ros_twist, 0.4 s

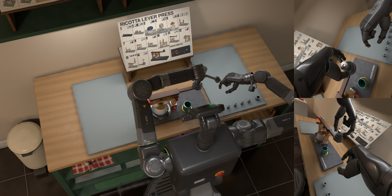R 352 -327 180, 1 37 -93, 76 60 25, 15, tips 15 26 124, 15 69 125, 7 43 74, -10 41 66, -22 39 60. L 418 -197 242, -1 4 -100, -74 67 3, 37, tips 15 -20 125, 24 -73 125, 6 -73 126, -10 -40 65, -22 -39 58. Base. Camera -410 425 1708, 48 -19 -86, -35 -94 1

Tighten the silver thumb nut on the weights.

right_twist: {linear: {x: 0.001, y: -0.001, z: -0.001}, angular: {x: 0.00, y: 0.00, z: 0.00}}
right_gripper: {position: 0.015}
right_thumb: {thumb_x: 0.000, thumb_y: 0.000, thumb_z: 0.000}
right_index: {index_x: 0.000, index_y: 0.000, index_z: 0.000}
right_middle: {middle_x: 0.000, middle_y: 0.000, middle_z: 0.000}
right_ring: {ring_x: 0.000, ring_y: 0.000, ring_z: 0.000}
right_little: {little_x: 0.000, little_y: 0.000, little_z: 0.000}
left_twist: {linear: {x: 0.003, y: -0.001, z: 0.001}, angular: {x: -0.02, y: -0.10, z: 1.71}}
left_gripper: {position: 0.038}
left_thumb: {thumb_x: 0.000, thumb_y: 0.000, thumb_z: 0.000}
left_index: {index_x: 0.000, index_y: 0.000, index_z: 0.000}
left_middle: {middle_x: 0.000, middle_y: 0.000, middle_z: 0.000}
left_ring: {ring_x: 0.000, ring_y: 0.000, ring_z: 0.000}
left_little: {little_x: 0.000, little_y: 0.000, little_z: 0.000}
cmd_vel: {linear: {x: 0.000, y: 0.000}, angular: {z: 0.000}}
